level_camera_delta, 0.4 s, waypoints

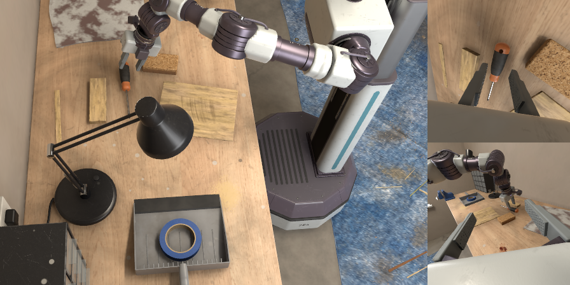R 100 1145 1295, -54 7 -84, -84 -15 53, 104. L -170 1337 1030, -37 93 -7, 91 37 17, 44. Camera 1390, 6 87 50, 100 -7 0

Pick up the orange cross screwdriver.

R500500500 L484543498
